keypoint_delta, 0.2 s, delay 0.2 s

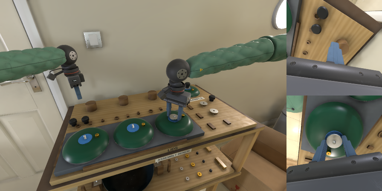R 124 366 483, 0 100 0, -78 0 63, 41. L -344 311 595, 0 100 0, -52 0 86, 0. Base. Camera 455, -2 47 88, 100 4 0

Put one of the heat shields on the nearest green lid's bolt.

R501503500510500492488500509 L500500500500500500500500500 B500500500
